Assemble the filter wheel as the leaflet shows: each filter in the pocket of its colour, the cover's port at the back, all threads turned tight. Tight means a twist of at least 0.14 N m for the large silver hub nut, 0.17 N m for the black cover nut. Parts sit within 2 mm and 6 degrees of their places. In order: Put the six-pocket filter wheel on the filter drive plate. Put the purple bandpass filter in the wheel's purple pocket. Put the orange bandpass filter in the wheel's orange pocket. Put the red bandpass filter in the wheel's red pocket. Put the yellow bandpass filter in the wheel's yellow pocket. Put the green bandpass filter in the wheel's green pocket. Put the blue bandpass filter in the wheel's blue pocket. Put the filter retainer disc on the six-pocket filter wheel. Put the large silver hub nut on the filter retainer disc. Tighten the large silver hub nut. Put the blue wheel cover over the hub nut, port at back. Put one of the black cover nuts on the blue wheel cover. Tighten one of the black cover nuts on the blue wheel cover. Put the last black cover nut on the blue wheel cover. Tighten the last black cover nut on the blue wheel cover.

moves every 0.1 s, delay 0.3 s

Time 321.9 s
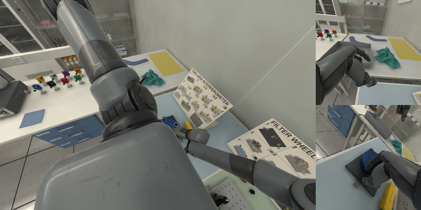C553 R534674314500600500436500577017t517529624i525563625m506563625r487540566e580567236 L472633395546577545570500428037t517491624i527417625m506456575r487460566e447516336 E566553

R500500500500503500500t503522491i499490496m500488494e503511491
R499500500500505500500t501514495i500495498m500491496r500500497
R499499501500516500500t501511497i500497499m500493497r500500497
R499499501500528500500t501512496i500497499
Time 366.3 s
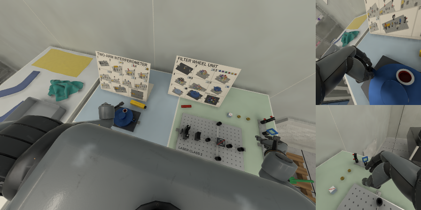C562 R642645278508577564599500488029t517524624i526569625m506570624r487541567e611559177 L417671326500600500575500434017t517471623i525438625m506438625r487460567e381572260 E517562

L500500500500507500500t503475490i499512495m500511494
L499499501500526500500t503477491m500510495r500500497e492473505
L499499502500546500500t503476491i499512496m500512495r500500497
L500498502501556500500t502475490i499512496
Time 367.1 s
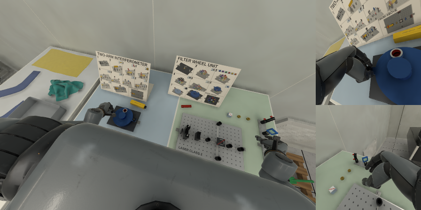C562 R642645278508577564599500488029t517524624i526569625m506570624r487541567e612560177 L418672326500600501501501400011t517468623i525441624m506440624r487460561e377555263 E517562

L501499500499530500500t501483495i500506498m500506498e508546441
L498499499499534501500t502484495i500503499m500505498
L498499500500539500500t501486496i500503499m500504498r500499499
L499500501500547500500t500489496m500506497
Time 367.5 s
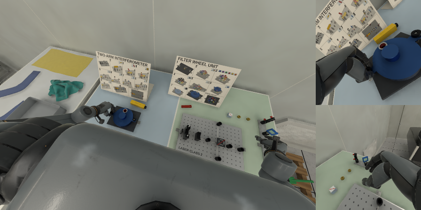C562 R642645278508577564599500488029t517524624i526569625m506570624r487541567e612560177 L418672325500600499454499411012t516469623i525442624m506440624r487459557e378563249 E517562

L500500501500553500500t500489497r500499499
L500500501499557500500t500488496i500506498
L500499501499558500500t501485495i500506498m500507497
L500499501500557500500t501484495e507507548
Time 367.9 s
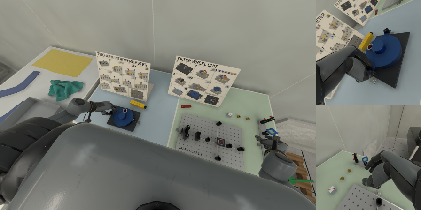C562 R642645278508577564599500488029t517524624i526569625m506570624r487541567e611560177 L417672325500600500408500461012t517469623i525440624m506439624r486458556e382576248 E517562

L500499501500557501500t501483495i500507498m500507497
L500499501499558501500t501483494
L500499501499558501500m500507497
L500499501500557501500
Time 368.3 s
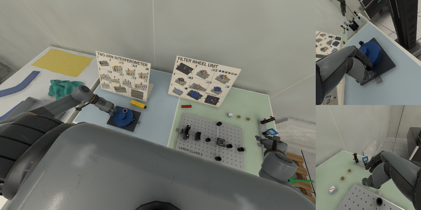C562 R642644278508577564599500488029t517524624i526569625m506570624r487541567e612559177 L417671325501600501411500545012t517469623i525441624m506440624r486457556e385578268 E517562

L501499501500558501500
L501499501500558502500t500485495
L501499501501558502500e506494517
L501499500501558501500
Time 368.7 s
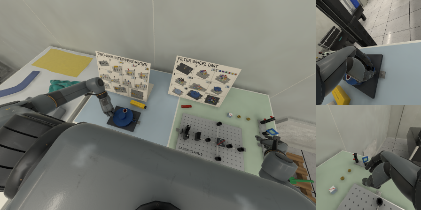C562 R642644278508577564599500488029t517524624i526569625m506570624r487541567e612559177 L416671325501600500478500598012t517468623i525440624m506440624r486457556e390577284 E517562

L501500500500558501500
L501500500500557501500
L501499500501558501500
L501499500501558501500
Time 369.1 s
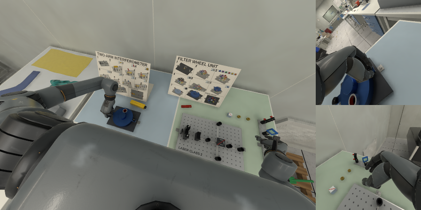C562 R642645278508577564599500488029t517524624i526569625m506570624r487541567e612560177 L416672326500600500561500579012t517468623i525440624m506439624r486457556e391574290 E517562

L501499500500558500500t500486496i500506498
L500499500500558500500
L500499499501554500500
L500499499500535500500m500506497
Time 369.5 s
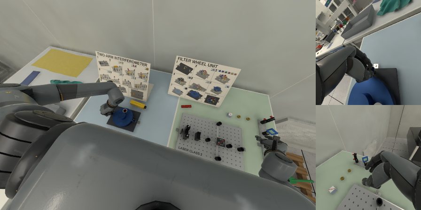C562 R642645278508577564599500488029t517524624i526569625m506570624r487541567e611560177 L416672326500600500600500503012t517468623i525440624m506439624r486457556e388565290 E517562

L500499499500513500500
hold
hold
L500499499500501500500t500489496i500505498m500505498
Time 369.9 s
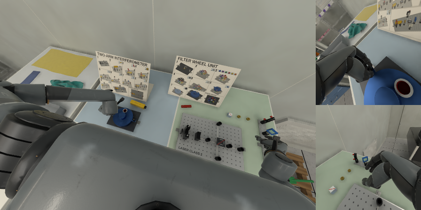C562 R642645278508577564599500488029t517524624i526569625m506570624r487541567e612560177 L417672326500600500587500451012t517469623i525440624m506439624r486457556e385558288 E517562

L499499500500502500500t500496499i500502499m500502499
Lt500501500i500499500m500499500
Lt500501500
L500499499500499500500t500501500i500498500m500498500
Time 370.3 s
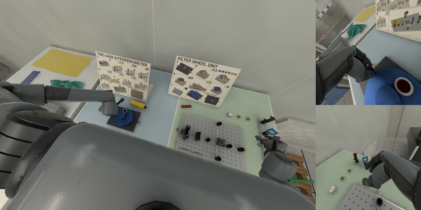C562 R642645278508577564599500488029t517524624i526569625m506570624r487541567e611560177 L417672326500600500587500450013t517469623i525440624m506439624r486457556e385558288 E517562

L500499500500494500500t500502500i500498500m500497500
L500500500500474500500t500503500i500496500m500496500
L499500500500453500500t500503500m500497500
L500500501500443499500i500498500
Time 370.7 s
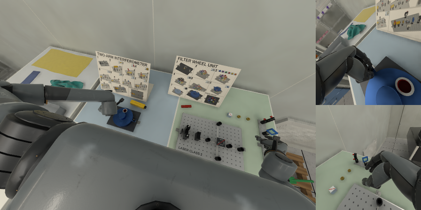C562 R642645278508577564599500488029t517524624i526569625m506570624r487541567e611560177 L417671326500600500588500453018t517471623i525438624m506437624r486457556e385558288 E517562

L500500501500442499500t501500500i500498500m500499500r500501503
L499500500499441500500t500499500i500498500r500501505
L499500499499441499500t500500501r500501505
L500500499500442499500m500499500r500501506e504518494
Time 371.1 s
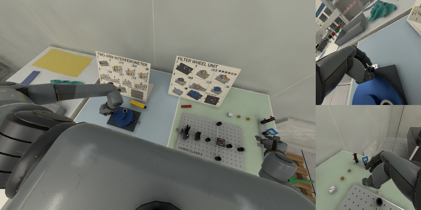C562 R642645278508577564599500488029t517524624i526569625m506570624r487541567e611559177 L416671326500600501596500529023t517474623i525435624m506434624r486458556e389567291 E517562

L499501499500442499500r500501505
L499501499499442499500r500501505
L499500499499443499500t500500499
L500500499500443499500
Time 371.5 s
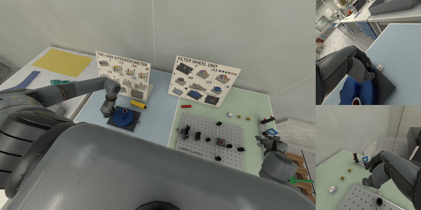C562 R642645278508577564599500488029t517524624i526569625m506570624r487541567e611559177 L416671326500600500538500592025t517474624i525433624m506433624r487459564e391575289 E517562

L500500499501442500500
L500500498501443500500e488502467
L500500499500443499500
L500500499500442499500
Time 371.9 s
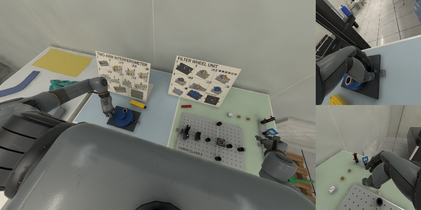C562 R642644278508577564599500488029t517524624i526569625m506570624r487541567e612559177 L417671325500600500453500588025t517474623i525433624m506433624r487460567e388578281 E517562

L500500499501442500500
L501501499501442500500e492497448
L501500499501443500500
L501500500502443500500
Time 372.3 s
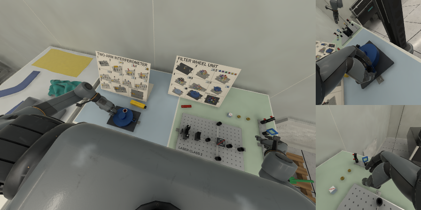C562 R642645278508577564599500488029t517524624i526569625m506570624r487541567e612559177 L417671325500600499402500521025t517474623i525433624m506433624r487460567e383577263 E517562

L501500500502445500500
L501500500501454500500
L501499501501466500500
L502500501502472500500
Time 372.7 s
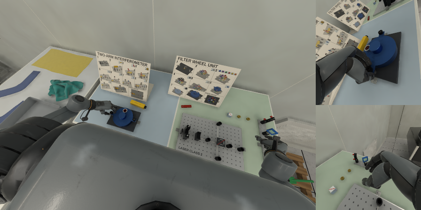C562 R642645278508577564599500488029t517524624i526569625m506570624r487541567e612560177 L417671325500600499421499439025t517474623i525433624m506433624r487460567e382574245 E517562

L505500502501473500500
L505500501501473499500e490455554
L500499502501472499500e498470544
L498500500500471500500
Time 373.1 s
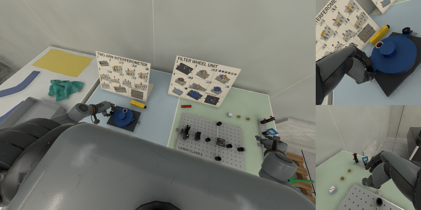C562 R642645278508577564599500488029t517524624i526569625m506570624r487541567e612560177 L418672326500600499458499409025t517474623i525433624m506433624r487460567e377561252 E517562

L498500499500471501500
L499500499500462501500e502518497
L500500500500450500500
L501501500500444500500
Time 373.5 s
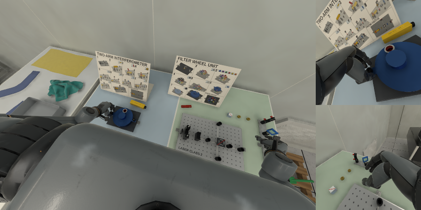C562 R642645278508577564599500488029t517524624i526569625m506570624r487541567e611559177 L417671326501600500500500400025t517475623i525433624m506433624r487460567e377553264 E517562

L502501500499444500500e514552492
L503500500499462500500
L503500500499485501500
hold
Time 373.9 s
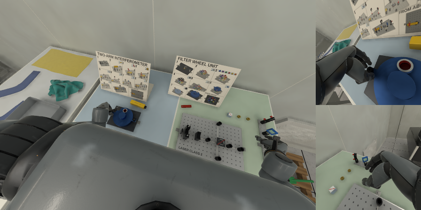C562 R642645278508577564599500488029t517524624i526569625m506570624r487541567e612559177 L417671326501600500572500430025t517475623i525433624m506433624r487460567e380570260 E517562

hold
hold
hold
L501500501500502500500t500496500i500503500m500503500
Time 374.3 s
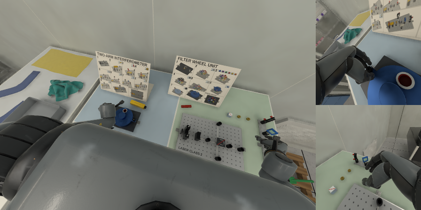C562 R642645278508577564599500488029t517524624i526569625m506570624r487541567e612559177 L417671326500600499580500441025t517474623i525433624m506433624r487460567e382575260 E517562

L500500501500503500500i500504500m500504500
L499500500500503500500t500496500
L500500499501504500500t500497500i500504500m500504500
L500500499500504500500t500501500i500501500m500501500
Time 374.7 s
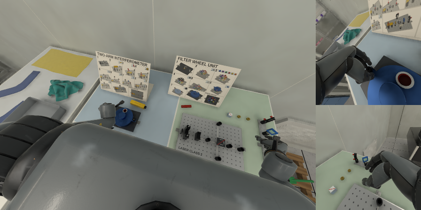C562 R642645278508577564599500488029t517524624i526569625m506570624r487541567e611559177 L417671326500600499579500439020t517472623i525435624m506435624r487460567e382574259 E517562

L500500500500503500500t501494498i500502499m500502499r500500499
L500500500500503500500t502483495i499507498m500507497r500500497
L500500500500507500500t503472490i499512496m500512495
L500499501500526500500t503473489i499512495m500512494r500500497e492474505
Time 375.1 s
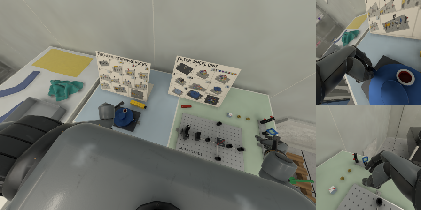C562 R642645278508577564599500488029t517524624i526569625m506570624r487541567e612559177 L417671326500600500576500435017t517471623i525438624m506437624r487460567e381573260 E517562

L499499501501546500500t503473489i499513495m500513494r500500497
L499499502501556500500i499512496r500500497
L500499501500557500500t502474490i499511496m500512495r500500497e494463507
L500499501500548500500t502476491i499510497m500511496r500500497
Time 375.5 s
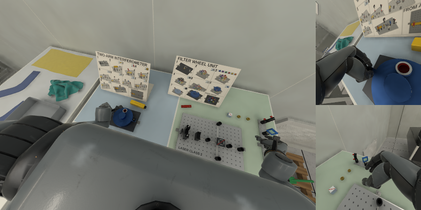C562 R642645278508577564599500488029t517524624i526569625m506570624r487541567e611560177 L418672326500600500546500411011t517468623i525441623m506439623r487460563e378564261 E517562

L501499501500538500500t501478492i499508497m500510496
L502500501499533500500t501481494i500507498m500508497r500499498
L500500501499534500500t501483494i500505498m500507497r500499498e509546444
L496499500499537501500t501484495i500502499m500506497
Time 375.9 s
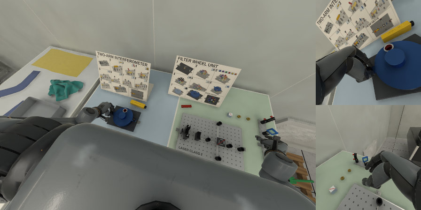C562 R642644278508577564599500488029t517524624i526569625m506570624r487541567e612559177 L418671325500600501476501403011t517468623i525441624m506439624r487460559e377554260 E517562

L497500501500540500500t500486496m500506498r500499499
L498500502500547500500t500487496i500505499m500508497e509527508
L499500503500554500500t500485495i500506498m500509496r500498499
L499500503500557500500
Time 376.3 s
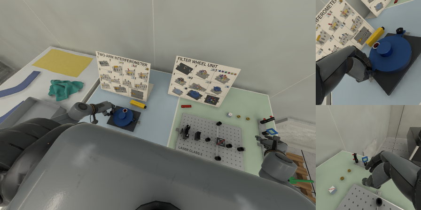C562 R642645278508577564599500488029t517524624i526569625m506570624r487541567e611559178 L418672325499600500428499430011t518467623i525441624m506438624r487459557e381571245 E517562

L499499503500558500500
L500499503499558500500
L500499503499558500500
L501499503500558500500t499483494m500508497
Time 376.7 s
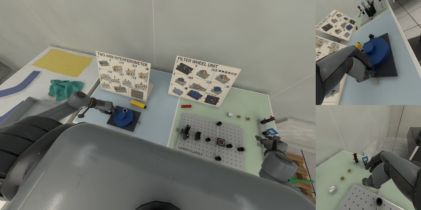C562 R642644278508577564599500488029t517524624i526569625m506570624r487541567e612559177 L417671325500600501400500507011t518468623i525441623m506439624r486457556e383576260 E517562

L501499503500557500500e514504538
L502499503500558501500
L503499502500558501500
L503499502500558501500
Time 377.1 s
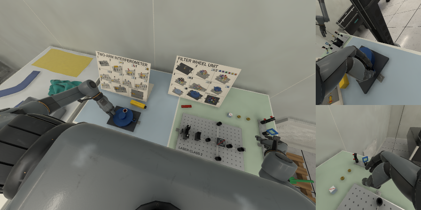C562 R642644278508577564599500488029t517524624i526569625m506570624r487541567e612559177 L416671325500600500441500581011t518467623i525441623m506439624r486457556e388578278 E517562

L503499502499558501500
L503499501499558501500
L503500500500558500500
L503500500500558500500
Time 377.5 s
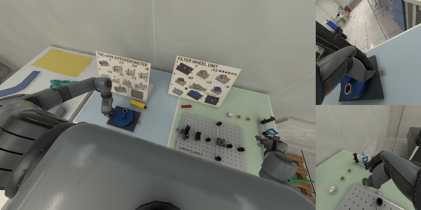C562 R642645278508577564599500488029t517524624i526569625m506570624r487541567e612559177 L416671326500600501512499599011t518467623i525441623m506438624r486457556e391576286 E517562

L503499499500558500500
L503499499500558501500
L502500498500558501500
L502500498500558501500
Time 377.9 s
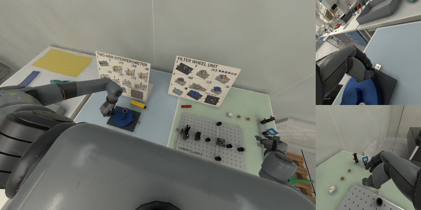C562 R642645278508577564599500488029t517524624i526569625m506570624r487541567e612559177 L416671326500600500589500545011t517467623i525441623m506438624r486457556e390569291 E517562

L501499498500553500500
L500499497500532500500
hold
hold
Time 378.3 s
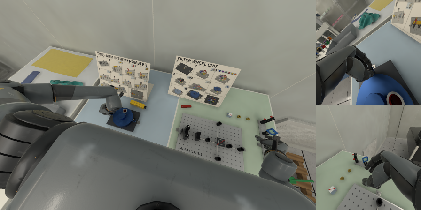C562 R642645278508577564599500488029t517524624i526569625m506570624r487541567e611559177 L417672326500600500593500463011t517467623i525441623m506438624r486457556e386560289 E517562

hold
L499499498500502500500t499489496i500504499m500506497
L499499498500503500500t500497499i500501500m500502499
Lt500501500i500499500m500499500
